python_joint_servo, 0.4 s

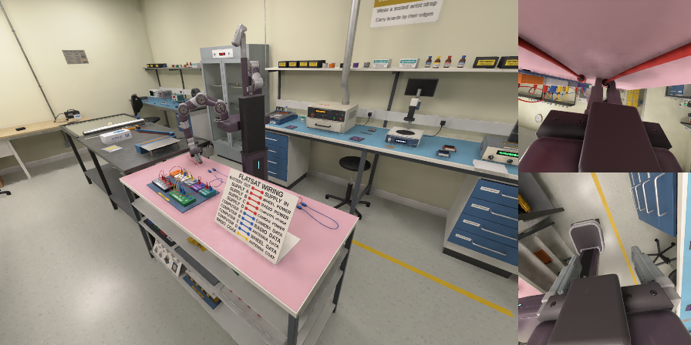R joints 19 -18 40 112 0 46 -19, 309 -273 312, 0 0 -100, 0 -100 0, 94. L joints 68 63 40 86 104 -53 -172, -15 463 19, -82 4 -57, -6 -100 2, 11. Torso joints 851. Base. Camera -1644 994 773, 72 -50 -47, -58 -81 -3
right.servo_j([0.328, -0.309, 0.704, 1.947, 0.000, 0.800, -0.328])
right.gripper.move(0.094)
left.servo_j([1.184, 1.093, 0.692, 1.497, 1.809, -0.924, -2.994])
left.gripper.move(0.011)
torso.move(0.851)
base.move(0.000, 0.000, 0.000)

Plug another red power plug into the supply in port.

left.servo_j([1.199, 0.967, 0.694, 1.599, 1.819, -0.918, -2.982])
left.gripper.move(0.000)
